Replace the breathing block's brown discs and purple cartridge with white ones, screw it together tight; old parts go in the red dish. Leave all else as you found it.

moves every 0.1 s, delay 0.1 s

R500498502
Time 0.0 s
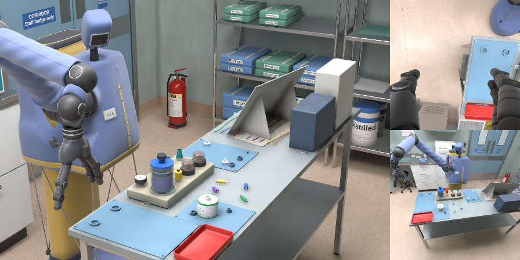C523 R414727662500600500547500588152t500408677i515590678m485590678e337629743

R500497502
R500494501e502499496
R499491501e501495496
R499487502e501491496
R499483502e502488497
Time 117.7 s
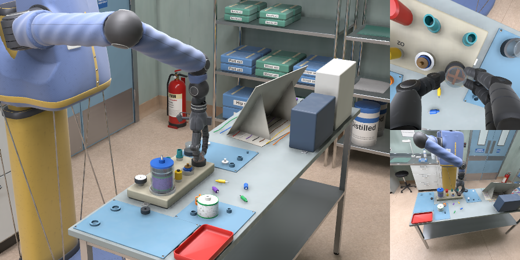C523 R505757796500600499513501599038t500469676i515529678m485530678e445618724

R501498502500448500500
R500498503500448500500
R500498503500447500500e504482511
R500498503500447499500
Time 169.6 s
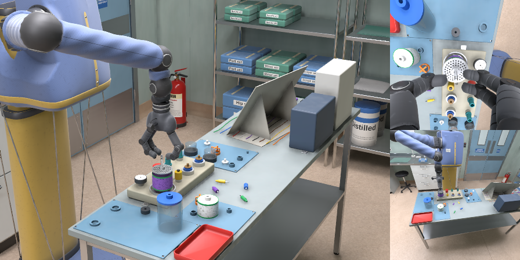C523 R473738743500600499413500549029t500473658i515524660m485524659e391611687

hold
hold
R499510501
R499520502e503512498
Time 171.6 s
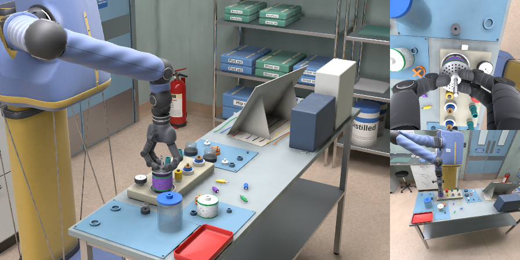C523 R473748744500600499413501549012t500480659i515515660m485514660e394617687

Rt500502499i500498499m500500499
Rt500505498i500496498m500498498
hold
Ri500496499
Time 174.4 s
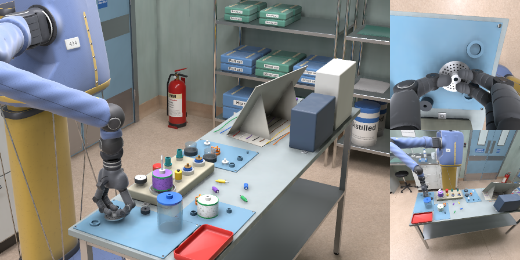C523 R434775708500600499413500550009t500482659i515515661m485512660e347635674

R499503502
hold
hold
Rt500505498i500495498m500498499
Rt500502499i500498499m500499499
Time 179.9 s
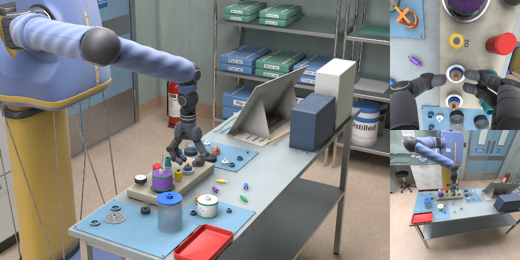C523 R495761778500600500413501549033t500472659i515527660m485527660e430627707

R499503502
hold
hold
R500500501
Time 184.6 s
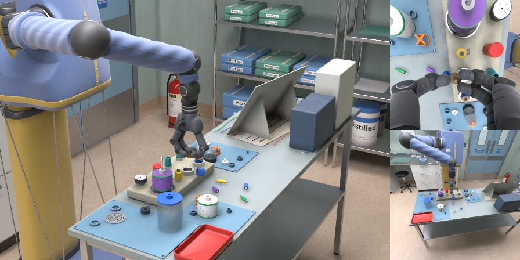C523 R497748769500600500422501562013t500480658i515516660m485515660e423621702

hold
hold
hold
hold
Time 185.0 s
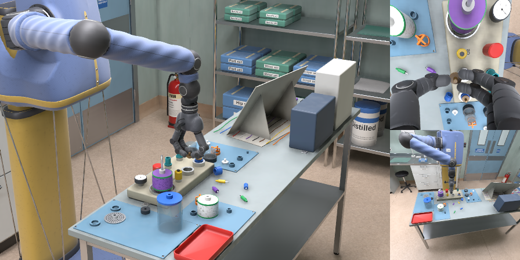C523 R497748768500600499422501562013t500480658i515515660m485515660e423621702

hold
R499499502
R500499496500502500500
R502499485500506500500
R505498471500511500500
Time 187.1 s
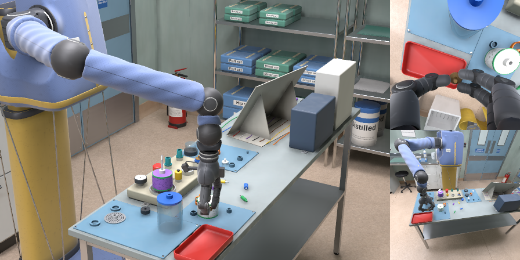C523 R513755679500600500529500596013t500480658i515515660m485515660e411634693

R504528472498515499500
R502521485498510499500
R501511496
hold
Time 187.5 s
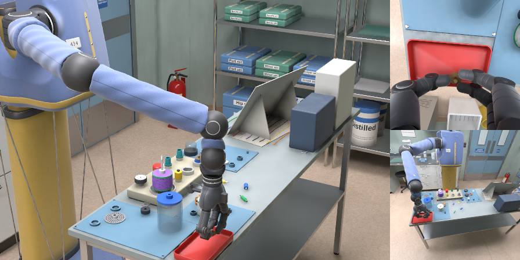C523 R516767665500600500549500587013t500480658i515515660m485515660e416644696

hold
hold
R500499501
hold
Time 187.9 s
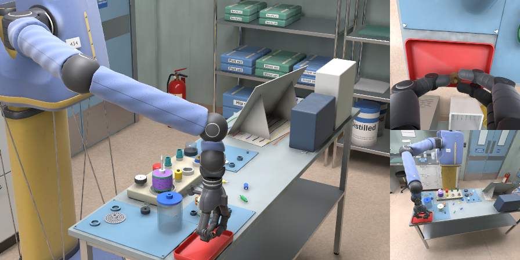C523 R516768665500600499550500587013t500480658i515515660m485515660e416645696

hold
R500506503
R500513505
R500517505
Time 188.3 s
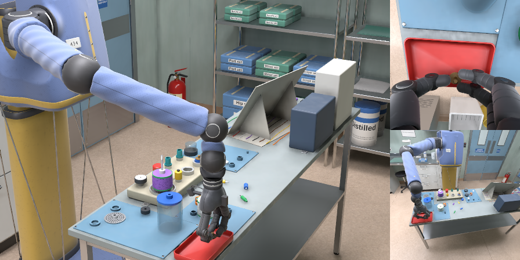C523 R516769665501600499550500587013t500480658i515515660m485515660e417646696

R500514503
R499510502
R499506501
hold
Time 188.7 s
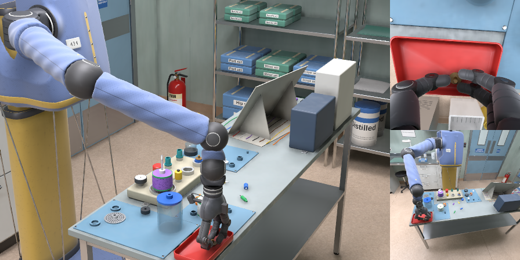C523 R516776666500600499550500587013t500480658i515515660m485515660e418650697

hold
hold
hold
Rt500500499i500501500m500501500
Rt500496500i500506500m500507500
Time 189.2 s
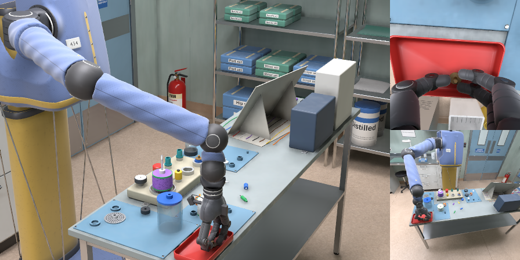C523 R516777666500600499550500587013t500480658i515515660m485515660e418651697

Rt500493500i500510500m500511500
Ri500510500m500511500
Rm500506500
Rt500498500i500503500
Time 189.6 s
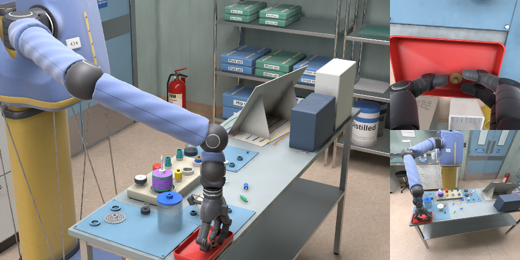C523 R516777666500600499550500587028t500474658i515525660m485525660e418651697

hold
R499497502
R499488502
R500478502
R500472502e504486501
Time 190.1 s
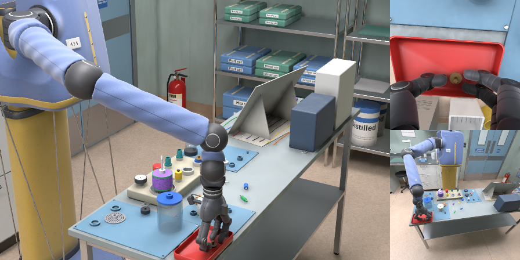C523 R516776666500600499550501587031t500472658i515526660m485526660e417650697

R499476502
R499484501
hold
hold
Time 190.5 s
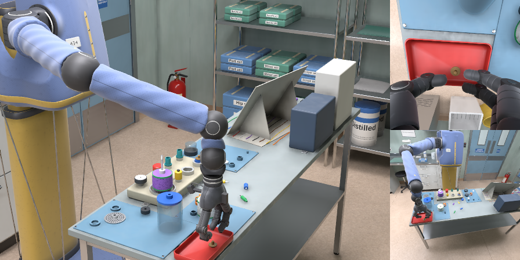C523 R516766666501600499550500587031t500472658i515526660m485526660e416644696

hold
Rt500500501i500500501m500501501
Rt500493508i500507507m500508507
Rt500475518i500527518m500527518
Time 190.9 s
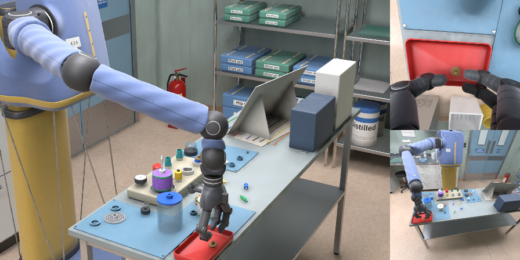C523 R516767666500600499550500587032t500472659i515526660m485526660e416644696

Rt500451519i500550519m500550519
Rt500449511i500555510m500555510
Rt500464502
Rt500479497i500519497m500519497
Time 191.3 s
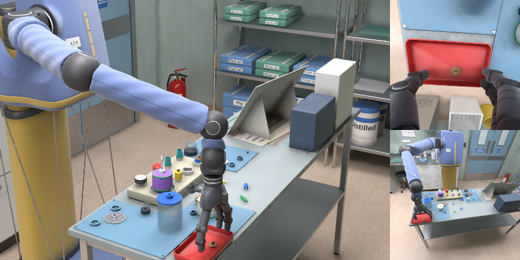C523 R516767666500600499550500587134t500422679i515579680m485579680e416644696

Rt500490498
hold
R500496502t500504500i500496500m500495500
R500486505t500512500i500488500m500488500
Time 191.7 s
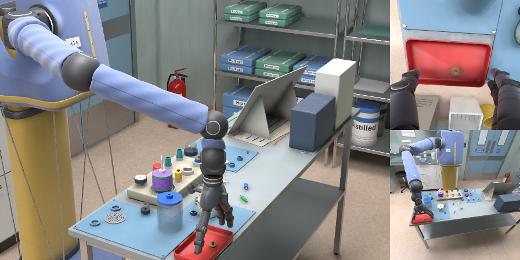C523 R516767666500600499550500587152t500408677i515590678m485590678e416644696

R500474511i500488500m500488500
R501462522500501500500t500510499i500489499m500489499
R502456533500502500500t500507500i500489500m500489500
R502455538t500506500i500489500m500488500e501470502
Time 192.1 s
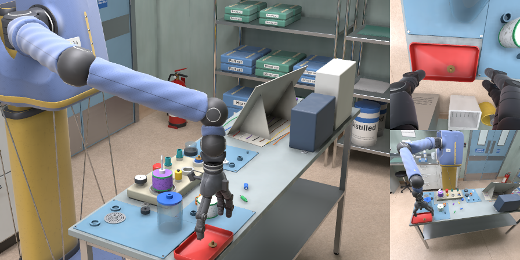C523 R517756672501600499550500586131t500422677i515575678m485575678e414639694

R502459538501502501500t500506500i500488500m500487500e504466505
R503471540501502501500t500507499i500488500m500488500
R503485543t500507500i500488500m500488500
R503495550501501501500t500508500i500488500m500488500e509496506
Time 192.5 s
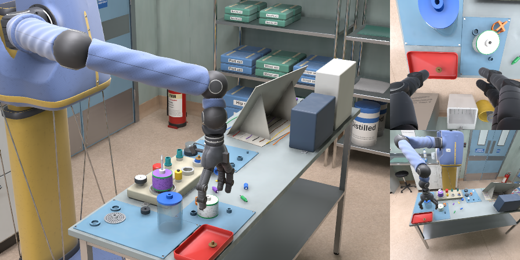C523 R518742688501600499553501585108t500430677i515561678m485560678e412626694

R504499558501502500500t500509500i500488500m500488500e513491509
R504502564500502500500t500509500i500488500m500488500e516492511
R503503565500502500500t500510500i500488500m500488500e516501510
R503504564501502500500t500510500i500488500m500488500e517507510
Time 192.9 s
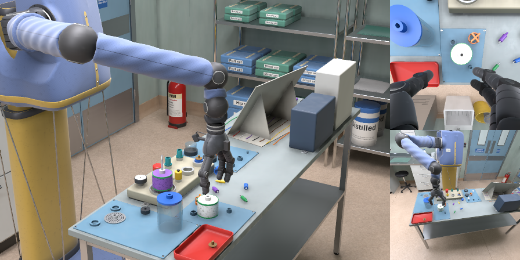C523 R519742711501600498555501584084t500440677i515547678m485546678e415622697

R503505563501502501500t500510500i500488500m500488500e520510512
R504505563501502500500t500511500i500495500m500495500e522508514
R504505564501502500500t500512500i500495500m500495500e524509516
R504505564501502500500t500512500i500496500m500497500e527498521
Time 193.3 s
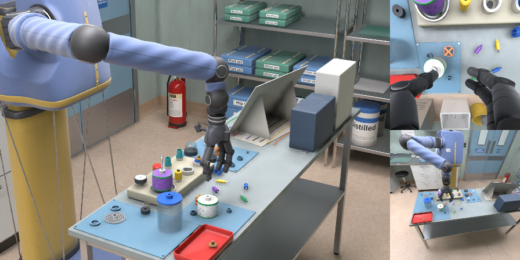C523 R520745737501600499557501582061t500453677i515536678m485535678e423624702

R504505564500502500500t500512500e529492525
R504504563500502500500t500502499i500496499m500497499e529498525
R503504564t500503500i500499500m500499500e527507523
R504504563501502500500t500502500i500498500m500499500e527510524
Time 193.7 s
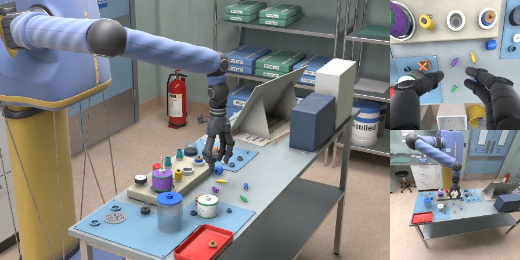C523 R522747763500600498560501580047t500463677i515532678m485532678e434622711

R503507562t500507499i500497500m500497500e528510527
R503508558501502500500t500501500i500499500m500499500
R503509552t500501500i500501500m500501500
R502516536500501500500
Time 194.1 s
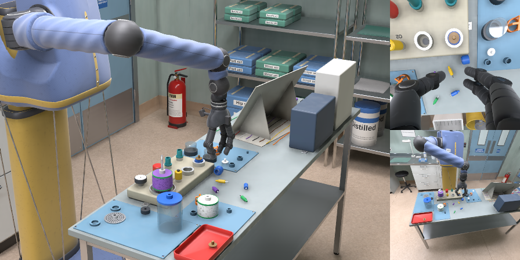C523 R524751788500600499562500579041t500467676i515530678m485530678e445625722

R501522521
R500517508
R499507503
hold
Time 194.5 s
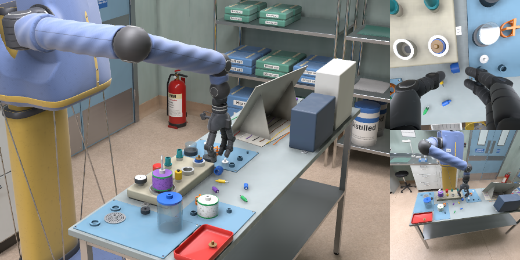C523 R524758795500600499562501578043t500466677i515532678m485532678e451631728

R499499501
hold
hold
R501507501500493500500
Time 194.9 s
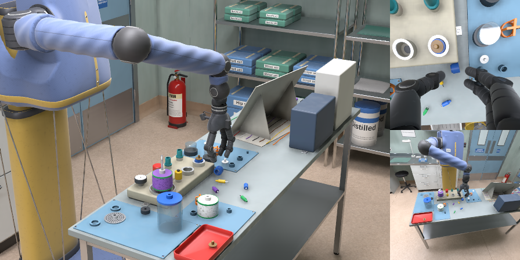C523 R524758795500600499562501578043t500466677i515532678m485532678e451632728

R501514501500486500500
R501520502500484500500e506507507
R501521502500486499500
R500520501500491500500
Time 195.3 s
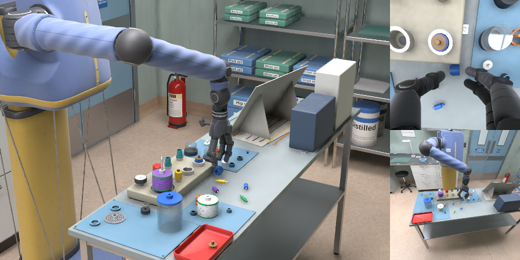C523 R525765795500600499547501588043t500466677i515532678m485532678e452633729

R499517502
R499509501
hold
hold
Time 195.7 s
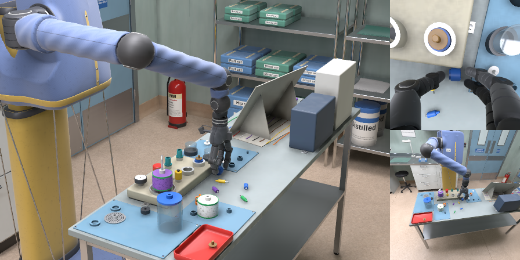C523 R525771795500600499543501591043t500466677i515532678m485532678e453637731

hold
Rt500504500i500496500m500496500
Rt500505500i500495500
Rt500505500m500496500
Rt500505500i500495500m500496500
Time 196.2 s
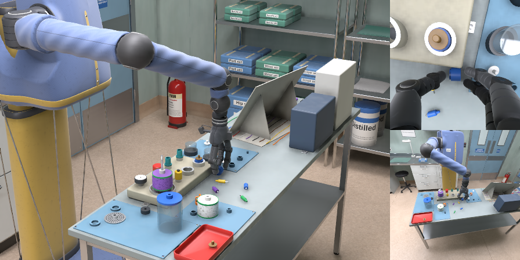C523 R525771795500600499543501590038t500469677i515529678m485530678e453637730

Rt500505500i500495500m500496500
Rt500505500i500495500m500496500
Rt500505500i500495500m500496500
Rt500505500i500495500m500496500
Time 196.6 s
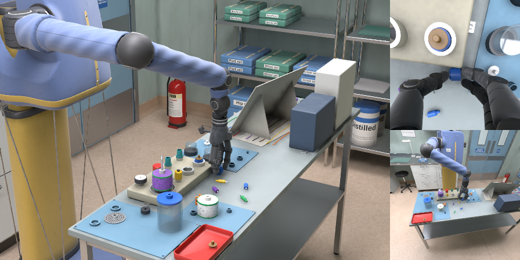C523 R525771795500600499543501590027t500475676i515524678m485525678e453637730

Rt500502500i500495500m500496500
Rt500499500i500501500m500496500
Rt500503499i500498499m500499500
Rt500507498i500496498m500498499
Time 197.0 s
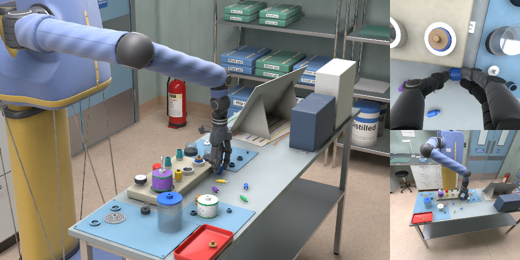C523 R525771795500600499543501590023t500477677i515521679m485522678e453637730

Rt500508497i500495498
Rt500507498i500495499m500497499
Ri500494499m500496499
hold
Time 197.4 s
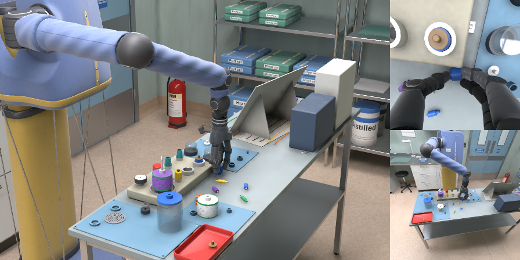C523 R525771795500600499543501590021t500479676i515522678m485523678e453637730

Ri500494498
R500498502
R500492502
R500485501
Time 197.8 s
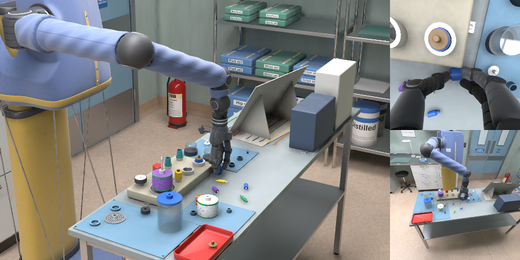C523 R525771795500600499543501590021t500479676i515521678m485522678e453637730

R500480501
R502480501500497500500
R512483501500484500500e505485508
R523487500500471500500e511482517
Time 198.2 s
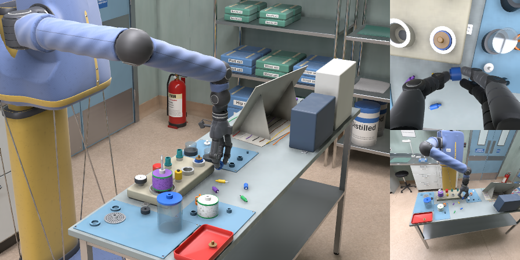C523 R525764795500600499541500591021t500479676i515521678m485522678e452633730

R532493501499462500500e517485526
R535499500499459500500e519489530
R536501499500458500500e519492531
R536502498500458499500e518494531
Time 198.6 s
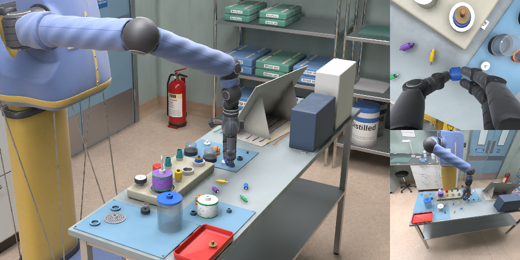C523 R537761795500600499493501600021t500479676i515521678m485522678e458626739

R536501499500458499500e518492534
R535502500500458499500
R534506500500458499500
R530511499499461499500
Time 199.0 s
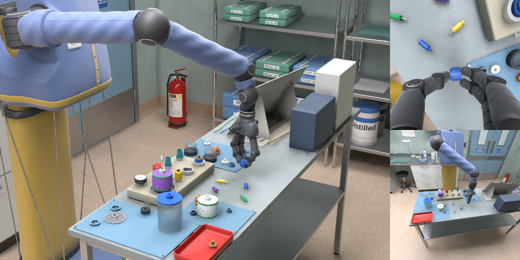C523 R552763794500600500438500578021t500479676i515521678m485522678e465622753

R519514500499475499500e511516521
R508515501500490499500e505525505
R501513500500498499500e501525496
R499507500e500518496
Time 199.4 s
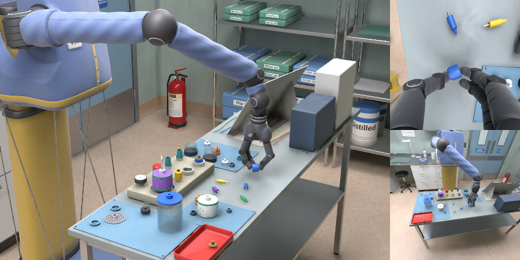C523 R561768794500600499413500550015t500482676i515519677m485520677e470627762

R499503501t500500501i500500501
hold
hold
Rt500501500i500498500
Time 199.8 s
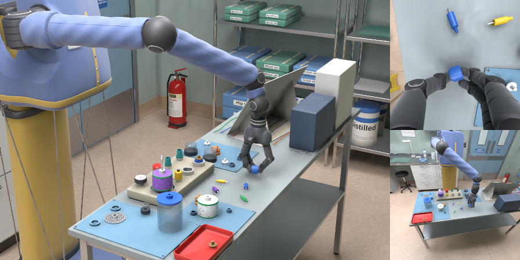C523 R561771794500600499413501550012t500483676i515517678m485519677e470631761

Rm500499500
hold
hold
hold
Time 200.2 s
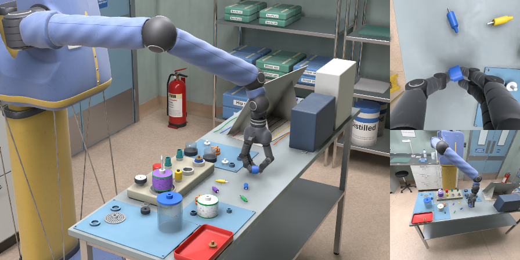C523 R561771794500600499413501550011t500484676i515517678m485518677e470631761

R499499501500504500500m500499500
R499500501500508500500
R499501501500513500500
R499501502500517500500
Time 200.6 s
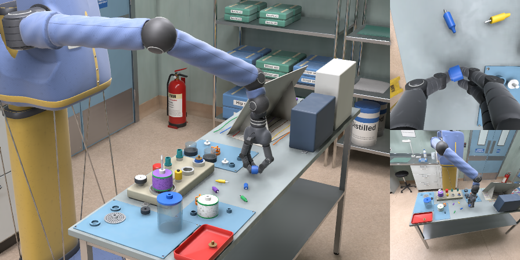C523 R561771794500600499417501556011t500484676i515517678m485517677e469632760

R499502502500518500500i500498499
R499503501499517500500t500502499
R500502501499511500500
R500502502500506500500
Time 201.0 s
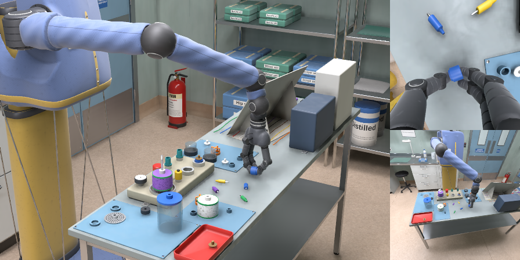C523 R561772794500600499433501574011t500484676i515516678m485517677e469636759

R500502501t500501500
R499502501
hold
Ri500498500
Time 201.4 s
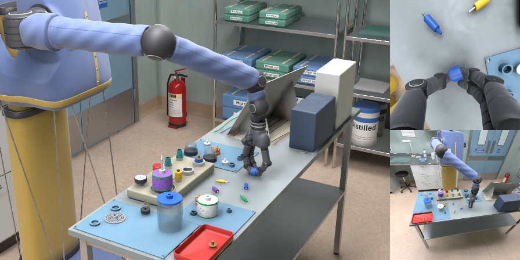C523 R561774794500600499436501576011t500484676i515516677m485517677e469638759

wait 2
Rt500501500i500499500
Rt500501500i500500499
Rt500498500i500502500m500502500
Rt500497500i500503500m500503500
Rt500495500i500505500m500505500
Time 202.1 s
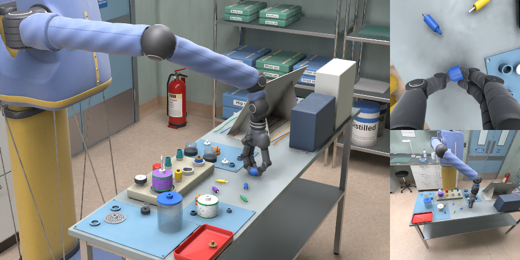C523 R561774794500600499435501576011t500484676i515517678m485517677e469638759

Rt500491500i500509500m500509500
Rt500485500i500514500m500514501
Rt500487500m500511501
Rt500491500i500508500
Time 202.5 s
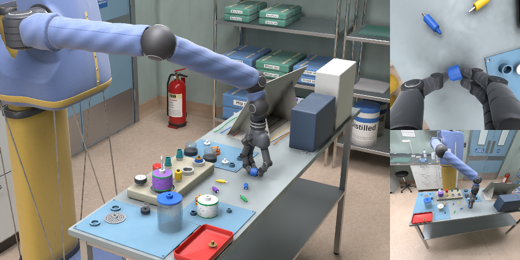C523 R561774794500600499435501576029t500474676i515525678m485526677e469638759

Rm500503500
hold
Rm500501500
R499497501
R499494501
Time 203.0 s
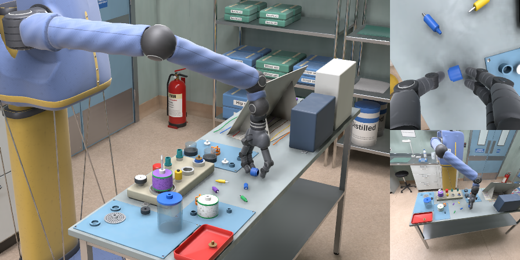C523 R561774794500600499435501576045t500465676i515533678m485533678e469638759

R500490501
R500487501
R499484501
R499483501
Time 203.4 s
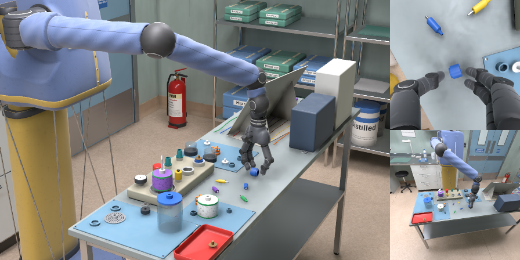C523 R561770794500600499435501576045t500465676i515533678m485533678e469636758

R499483501500496500500
R500485502500490500500
R499488501500480500500e503485509
R498492501500469500500e503483510
